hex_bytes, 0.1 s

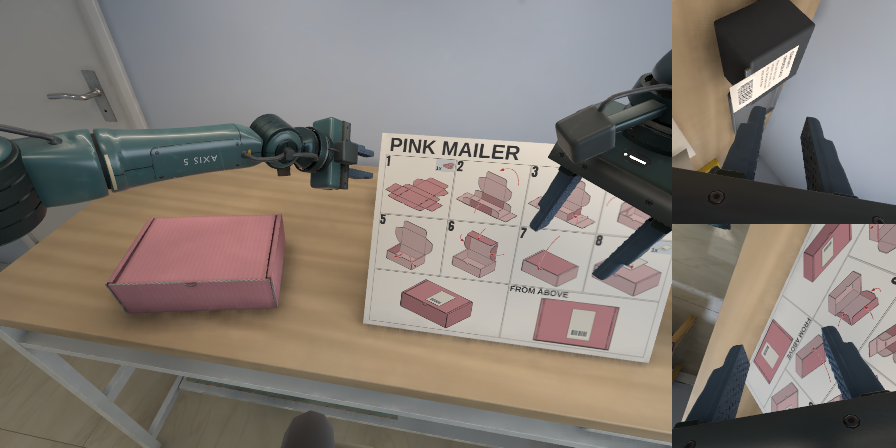R 240 216 230, -1 99 11, -48 -10 87, 60. L 57 295 527, 69 48 55, 4 -78 63, 30. Base. Head -4 40. Camera 456, 0 64 77, 100 0 0

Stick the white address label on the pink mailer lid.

80080080080080080073C7D376F85B7E37BE80CB9A800800800800800
